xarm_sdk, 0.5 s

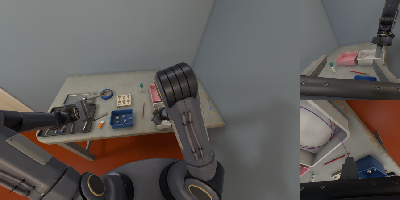R 430 -87 922, 34 39 -85, -76 65 0, 0. L 469 203 1090, 37 -93 -7, -87 -32 -38, 110. Base. Camera 49 -10 1592, 63 -9 -77, -15 -99 0
right.set_servo_cartesian([430.2, -86.7, 922.2, -179.7, 31.4, -130.6])
right.set_gripper_position(0)
left.set_servo_cartesian([468.5, 202.6, 1089.6, -100.4, -67.2, -148.8])
left.set_gripper_position(850)
base.move(0.0, 0.0, 0.0)

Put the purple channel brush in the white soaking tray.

right.set_servo_cartesian([447.3, -117.9, 926.0, -180.1, 27.8, -159.0])
left.set_servo_cartesian([468.4, 202.8, 1089.6, -100.4, -67.1, -148.8])
base.move(0.0, 0.1, 0.0)
